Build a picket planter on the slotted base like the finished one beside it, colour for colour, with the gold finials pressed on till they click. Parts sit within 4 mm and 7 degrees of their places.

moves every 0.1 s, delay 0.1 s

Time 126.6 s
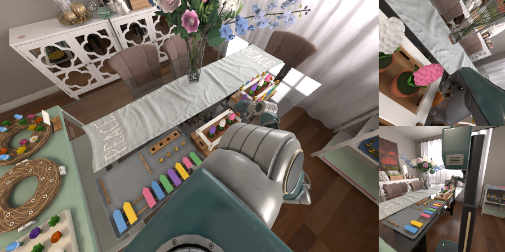C561 R576659368518597516442497582023t516520624i515571625m506545564r490543556l478542551e580614261 E454560

R491459495496492500500t499500500m500500506r500499505l501498506
R481456487495489500500m500500506r500499503l500499503
R470459480494488500500r500500502l501498503
R461468473494487501500m500499504r500500502l501499503
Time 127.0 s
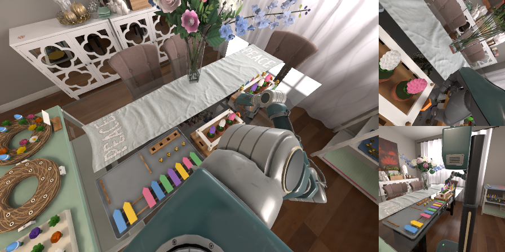C561 R568642363516598513431502573023t515520624i515573625m506544572r490541561l478539556e588607262 E454560

R456477469494487501500m500500502r500500502
R453485467493487501500m500500502r500500502l500500502
R452491466493487500500r500500502
R451496466493486500500r500500502
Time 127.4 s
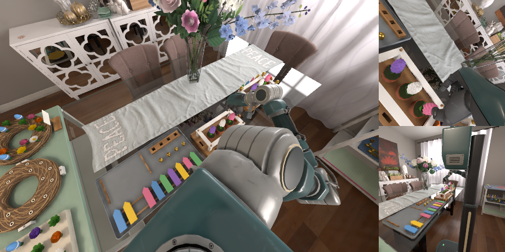C561 R550635350514599507419507558023t515520624i515573626m506544574r490541564l479539559e590604261 E454560

R451499465493486501500r500500502
R451501466493487501500
R451503466494487501500e497505509
R451505466494487501500e495507512
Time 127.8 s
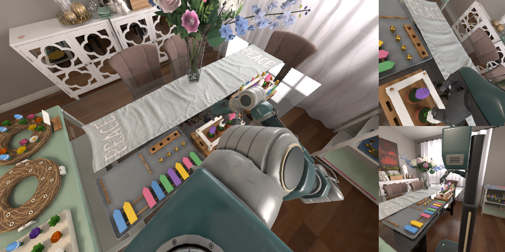C561 R530635336513599500409511541023t515520624i515573626m506544574r490541566l479539559e590604263 E454560

R451506466494487501500e494507516
R452508466493487500500e493507520
R452509466493487501500e490510523
R452510466494487501500e487512525
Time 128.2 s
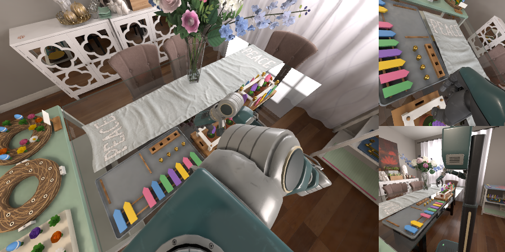C561 R510639321513599494403514522023t515520624i515573626m506544574r490541566l479539559e587608271 E454560

R452510466494487501500e482515527
R451511467494487501500e476518527
R452512467494487501500e471521524
R452513466494487501500e466522521
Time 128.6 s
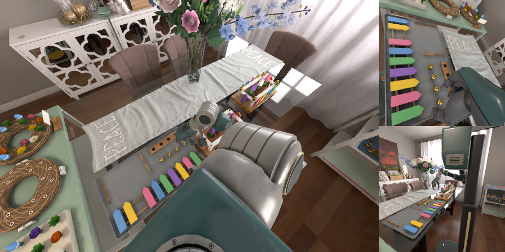C561 R491643307514598488401514502023t515520624i515573626m506544574r490541566l479539559e578615282 E454560

R452514466493487501500e461523516
R452514466493487501500e457523511
R452515465493487501500e454523507
R453515465494487501500e453521504
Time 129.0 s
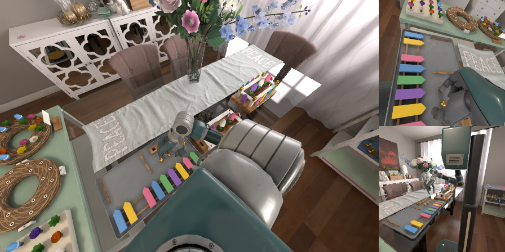C561 R471649293517597481403513482023t515520624i515573626m506544574r490541566l479539559e560625288 E454560

R453516466494487501500e453518501
R454516466494487501500e453514498
R454516466494487501500e452512496
R454517466494487501500e452509495
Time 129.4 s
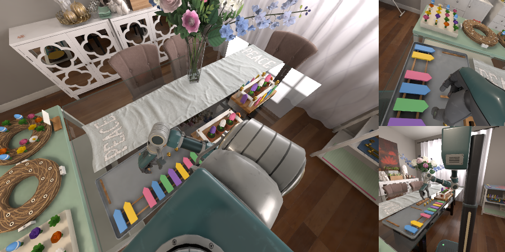C561 R455655281520595477407511465023t515520624i515573626m506544574r490541566l479539559e545631288 E454560

R454518467494487501500e453506497
R454518467494487501500e455500509
R455518467494488501500e455494521
R459518470494489501500e457489524
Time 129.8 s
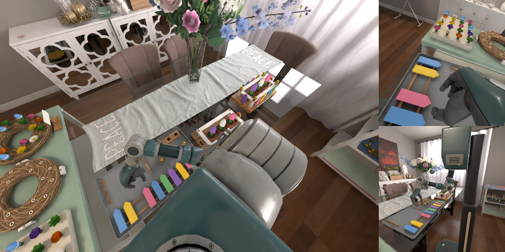C560 R433663266525593473417506445023t515520624i515573626m506544574r490541566l479539559e520632291 E454560

R463517473494490501500e458491511
R468516476495491501500
R473514478496492501500
R479512483497494501500
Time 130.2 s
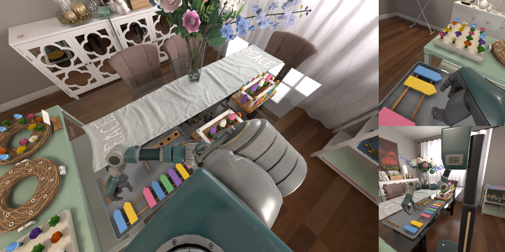C561 R420670256529591470426502433023t515520624i515573626m506544574r490541566l479539559e504629292 E454560

R484511488498496501500
R491507494499498501500
R497502497
hold
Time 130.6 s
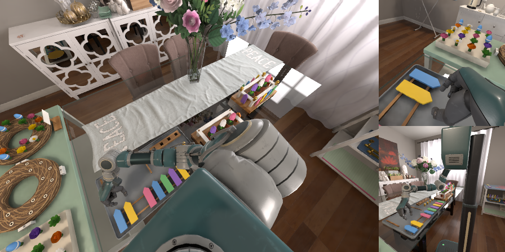C561 R416673253530591469429500430023t515520624i515573626m506544574r490541566l479539559e498627290 E454560

hold
hold
hold
R501501499
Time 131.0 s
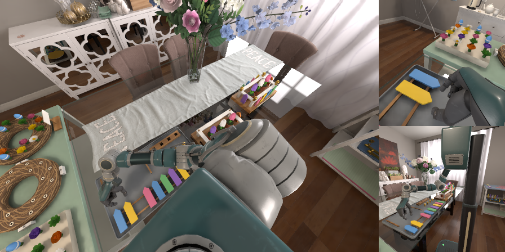C561 R415673253529591469428499430023t515520624i515573626m506544574r490541566l479539559e498628290 E454560

hold
hold
hold
B496502496
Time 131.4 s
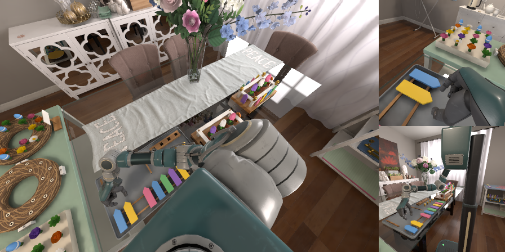C561 R416673253529591469428499430023t515520624i515573626m506544574r490541566l479539559e498628290 E454560

B487510484
B475519469
B468526460
R501499495 B470524464
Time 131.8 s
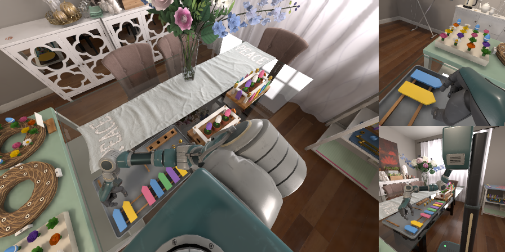C561 R416673251529591469428499430023t515520624i515573626m506544574r490541566l479539559e499628288 E454560

B481515477
hold
hold
hold
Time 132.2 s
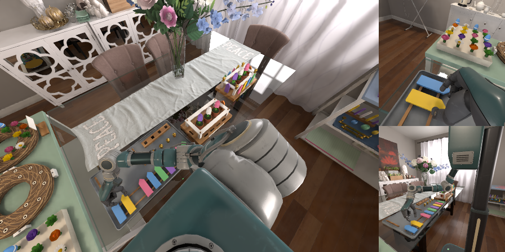C560 R415673253529591470428500430023t515520624i515573626m506544574r490541566l479539559e498628290 E454560

hold
hold
hold
hold
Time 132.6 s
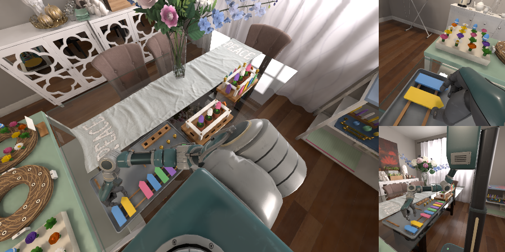C560 R416673252529591469428499430023t515520624i515573626m506544574r490541566l479539559e498628290 E454560

hold
hold
hold
R501494499
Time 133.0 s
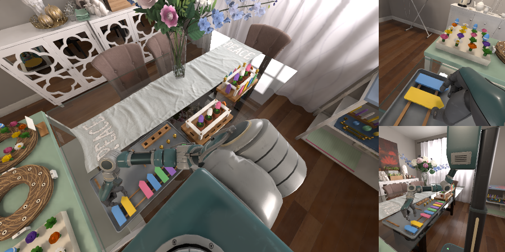C561 R416673252529591469428499430023t515520624i515573626m506544574r490541566l479539559e498628290 E454560

R501489499
R501497500
R500507500
R500509499
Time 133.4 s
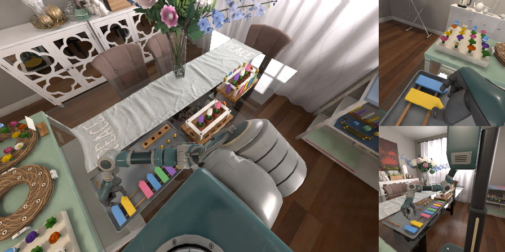C561 R416672253529591469428499430023t515520624i515573626m506544574r490541566l479539559e498628290 E454560

hold
hold
hold
R501510498
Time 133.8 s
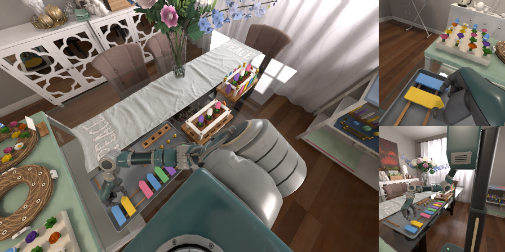C561 R416673253529591469428499430023t515520624i515573626m506544574r490541566l479539559e498628290 E454560

R501520498500499500500
R500522498
R499517498501499499500
R500510498
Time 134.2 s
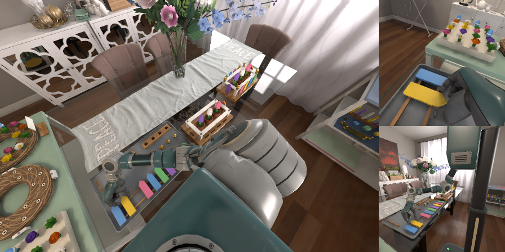C561 R416681252530590470429500429023t515520624i515573626m506544574r490541566l479539559e497628288 E454560

hold
hold
R502502500500500500500t500503500i499498500
Rt500505500i499496500
Rt500505500i500495500
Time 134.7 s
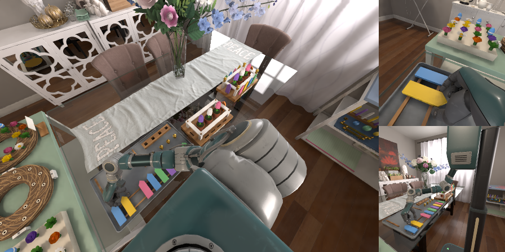C561 R415681252530590470429500429022t515521624i515572625m506544574r490541566l479539559e497627288 E454560

Rt500505500i500495500
R500499499t501501500i501498500m500500499
R500497499r500500499
R501494499499500499500l500501499
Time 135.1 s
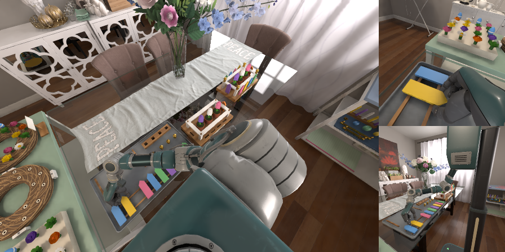C561 R416682252530590470429500429018t515523625i515570626m506544574r490541566l479539559e497628288 E454560

R502491498498500498500t500501499m500500499
R502488497497500497500r500500499
R503486496497500497500
R504485495497500496500
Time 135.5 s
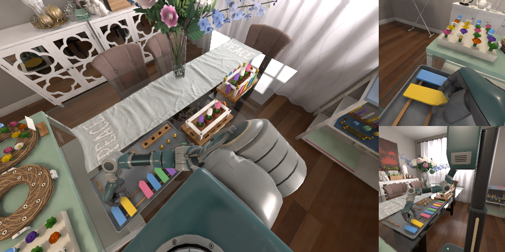C561 R417678251533588467429500429019t515523624i515570626m506544573r490541565l478540558e497627288 E454560

R505485494497500496500
R505486494497500497500
R504489495498500498500
R503493496
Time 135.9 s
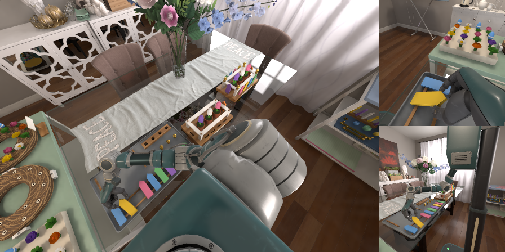C561 R419672249537585463429500429019t515523624i515570626m506544573r490541564l478540558e497628289 E454560

R502496498499500499500
hold
hold
hold
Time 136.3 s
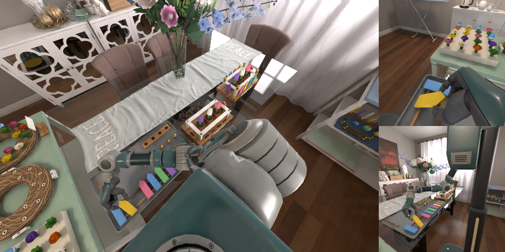C561 R419670249538585462429500429019t515523624i515570626m506544573r490541564l478540558e498628289 E454560

Rt501505500i500496499m500500499r500500499l501500499
R500498499t501506500i500495499m500500497r500500497l501500498
R501488500t501506499i500494498
R504479505501500501500t500506499i500494499m500500497r500500497l500500498
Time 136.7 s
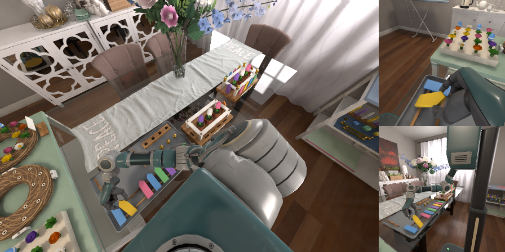C561 R419669249538584462429500429018t516524624i515569625m507544570r490541562l479540556e498628289 E454560

R513477518503500501500t500507499m500500497l500500498
R523480532504500501500i501494499m500500497r500501498
R530483541505500502500t500508499i501492499m500500497r500501498l500501498e528496533
R531484544505499502500t500509498i501490498m500500497r500501498e531491540
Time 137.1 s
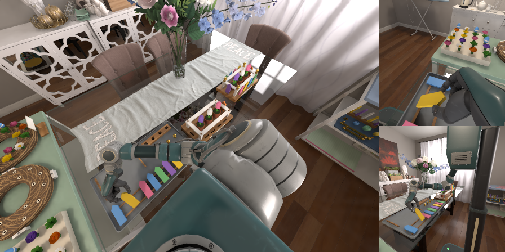C560 R427660261536587467429502430017t515524625i515569626m507544567r490541560l479540554e506627298 E454560

R532485545505499501500t501510498i502489498r500501497l500501498
R531486545505500501500t501511497i502488497m500501498l500501498
R531487543506500502500t501512497i502487496m500501498
R531487543506499502500t501513497i501486496r499501498l500501499
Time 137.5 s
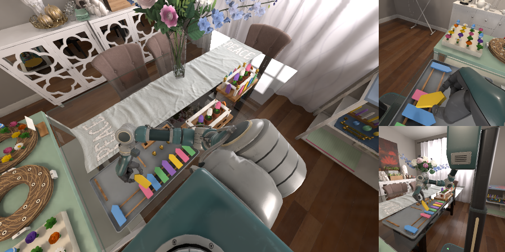C561 R440654280533591474429506430017t515524624i515568625m507545564r490542557l478541552e520623311 E454560

R531487544505499501500
R531488545505500501500i502488497l500500499
R531489545506500501500t501512498i502490498
R531489544506500502500t501508499i501494499
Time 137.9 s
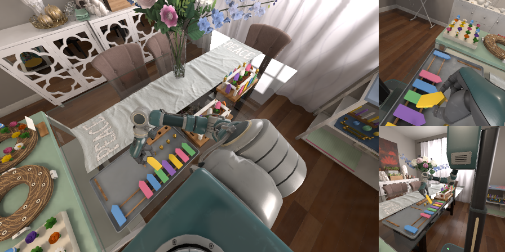C561 R453649299531593482429510430017t515524624i515568625m507545563r490543556l478542551e533617320 E454560

R531489544506500502500t501509498i501492498
R532489544505500501500t501506499i501494499m500500501r500500501l501500501
R532490545505500501500r500500502
R532490545506500501500t500506499m500500502l501499502
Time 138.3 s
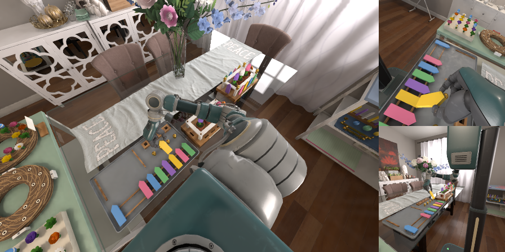C561 R466645318528595489429513431018t516524625i515569626m507545564r490543557l478542552e546608326 E454560

R531490545506499502500
R531491544506499502500
R532492544505500501500e523481505
R532492545504500501500
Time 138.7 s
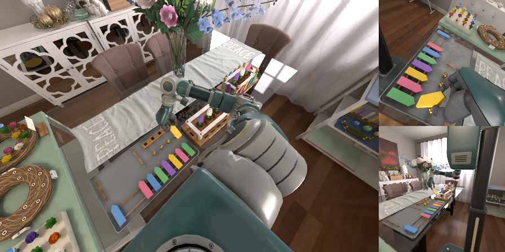C561 R479641338526597497429517432018t515524625i515569626m507545565r490543558l479541553e557599329 E454560

R532493545
R531493546
R531494546
R531494546
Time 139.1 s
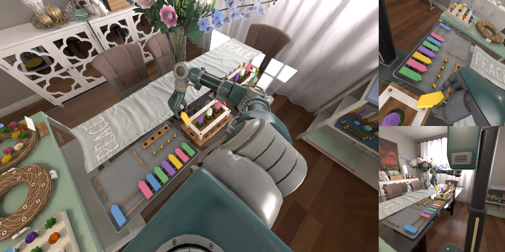C561 R492639358525597498429517432018t515524625i515569626m507545565r490543558l479541553e561592332 E454560

R532496546
R532497546i500493498m500499501r500499501
R532499545
R531501545t501508498i501492498m500500499r500500499
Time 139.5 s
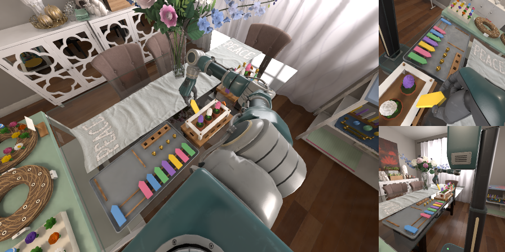C561 R506638377525597498428517432018t515524625i515569625m507544566r490542558l479541553e559588335 E454560

R531504545t501510498i501491498l500501499
R530508544t501511498i501490498m500501498r500501498
R526513538t501512497i501488497l500501499
R521518531t501514497i502487497m500500499l500500499
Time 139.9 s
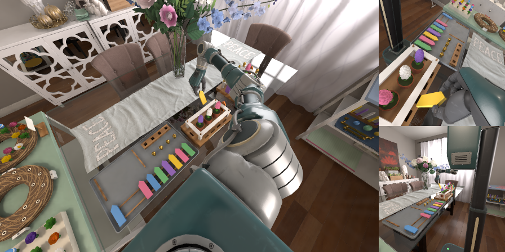C561 R518641396525597498428516432017t515524624i515569625m507545564r490543557l478542552e549584341 E454560

R515523518t501513497m500500499
R511525505r500501499
R509523495
R509517490t501511498i502489498
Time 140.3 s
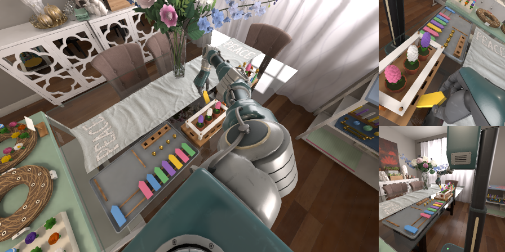C561 R523650401525597498429517432017t515525624i515569625m507545563r490543556l478541551e540583344 E454560

R506509491t500507499i501493499
R502503495t500505499i501494499m500500501r500499501
Rl501500501
Rm500499502r500499502
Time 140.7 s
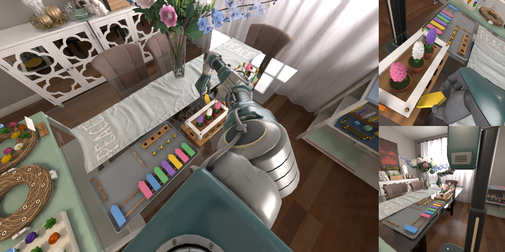C561 R525654400525597498429518432018t515524625i515569626m507545564r490543557l478541551e541585342 E454560

Rl501499502
hold
R500498496
R500497495
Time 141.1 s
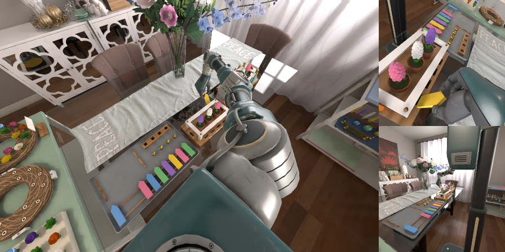C561 R525654399525597498429518432018t515524624i515569625m507544565r490542558l479540553e542585342 E454560

R500497495
R500498496
hold
hold
R499505496499501497500
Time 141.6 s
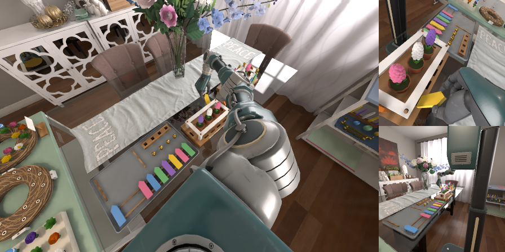C561 R525654399525597499429518432018t515524624i515569625m507544565r490542558l479540553e543586342 E454560

R499511494497501494500
R498512495
R497509498499500498500
R497506500
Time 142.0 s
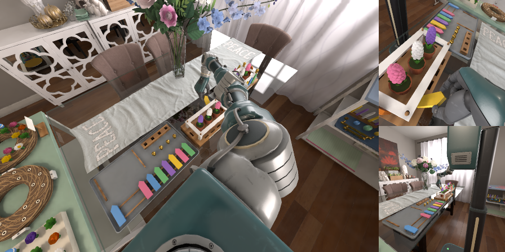C561 R525658398530595495429519432018t515524624i515569625m507544565r490542558l479540553e534585344 E454560

R496503499501500500500t501507499i501493499m500500501e468486508
R497502497503500502500t501509498i501492498e504504499
R502499493504500503500t501507499i501493499m500501499r500500499l500501499e542521487
R507495491505499504500t500507499m500501499
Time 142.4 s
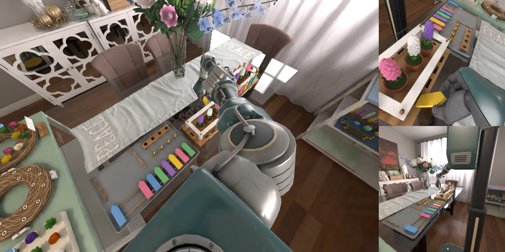C561 R523661399529596497429520432017t515524624i515569625m507544566r490542558l479540553e535586343 E454560

R506494490506499505500t500508498i501492498
R504496490507499507500t500510498i501490498m500500499
R506497487510499509500t500506499i500493499r500501499
R509496484513498512500t501508498i501493498
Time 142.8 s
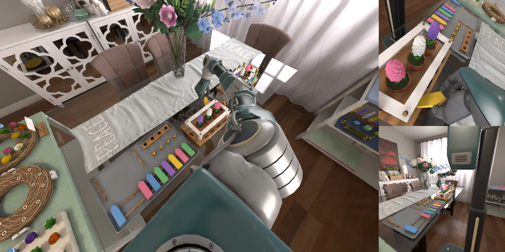C561 R525659397521597506428520433018t515524624i515569626m507545564r490542557l478541552e554590336 E454560

R511497482514498513500t501509498i501491498
R511498485512499514500t501511498i502490498l500500499
R511499492505499514500i502489497m500500499
R511501500499499514500t500508498i501492498
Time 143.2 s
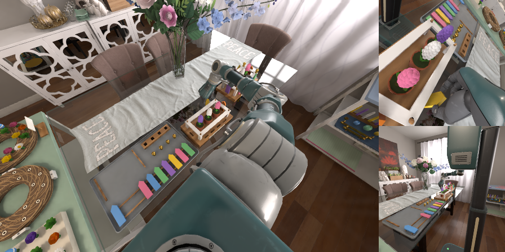C561 R527659392506597523426520435017t515524624i515569625m507545564r490543557l478541552e571589327 E454560

R510504505494500512500t500506499i500494499m499500500l501500500
R509506506492500510500m500500502r500499501l501500501
R506506504494500506500
R503506500497500503500t501506499l500500502
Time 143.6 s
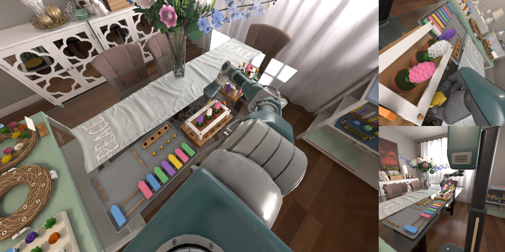C561 R531660394488598517425503434018t515524624i515569626m506545564r490543557l479541551e568591328 E454560

R502505498
R501503497
hold
R500500498
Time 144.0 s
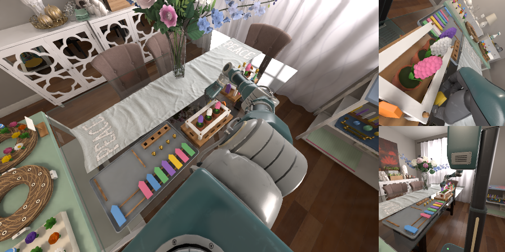C561 R532663395486598515425499434018t515524624i515569626m507545565r490542558l478541553e564592329 E454560

Rt500507499i501493499m500500501r500500501
Rt501508498i502491498
Rt500505499i501495499m499500500r499500500
R500500498500500499500t500501500i500499500m500500499r500500499
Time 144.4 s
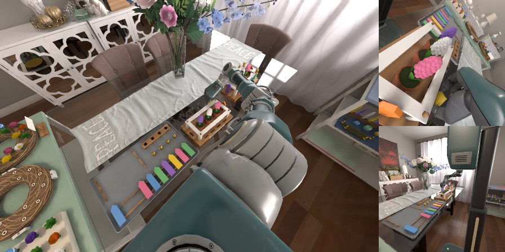C561 R532663395486598515425499434018t515524624i515569626m507545566r490542559l478541553e564592330 E454560

R500499498499500499500t500499500i499501500
R500499498499500499500t500498500i499502500
R500499498499500499500t500498500i500502500
R500499498499500499500t500497500i500503500
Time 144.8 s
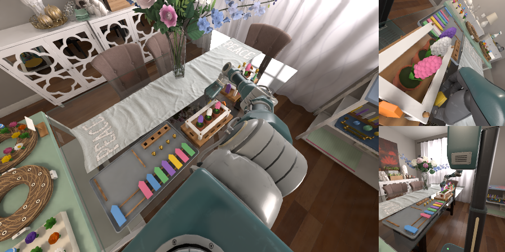C561 R532663395487598513425499434021t515522624i514571626m507545565r490542558l478541553e563592330 E454560

R500495498499500499500
R500488498i500502500m500500501
R496480497499500499500t501500500m500499505r500499504l500499502
R485476495498500497500m500499507l500499504
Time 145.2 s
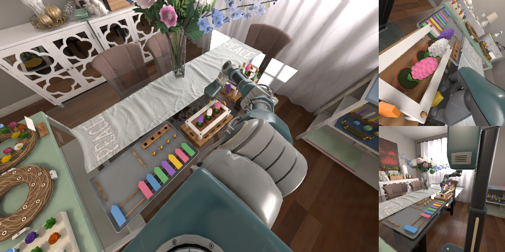C561 R532659394489599512425499434024t515520624i514573626m507544566r490542558l478541554e564591330 E454560

R473477489496500496500l500500503
R465482477494499494500t500501500i501499500m500500505r500500502l500500502
R462488466493499493500m500500502r500500502l500500502
R462494459493499493500m499500502e504504495
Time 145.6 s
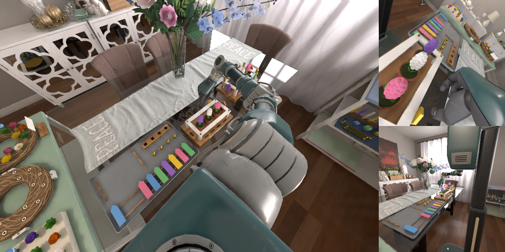C561 R521652388495600505425500433023t515521624i515573626m507543573r490541562l478541557e565590330 E454560

R465498457492499494500r500500502e501505496
R467502455492499494500r500500502l501499501
R468504454492499494500
R469506453493499494500r500500502
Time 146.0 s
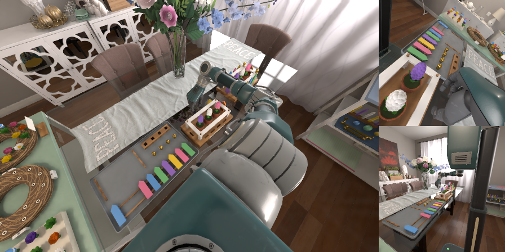C561 R505652368506600493427500432022t515521624i515573626m506543574r490541565l479540559e566593327 E454560

R471508453493499494500r500499501
R473511452492499493500
R475513453492499493500
R478515454493499493500
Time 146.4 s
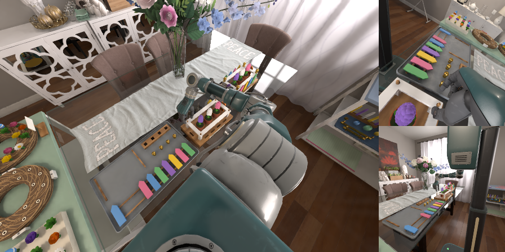C561 R494657349516597483428500431022t515521624i515573626m506543574r490540566l479539559e563600325 E454560

R481517455493500494500
R486520459494500495500
R491521464494499495500
R496522471495499495500
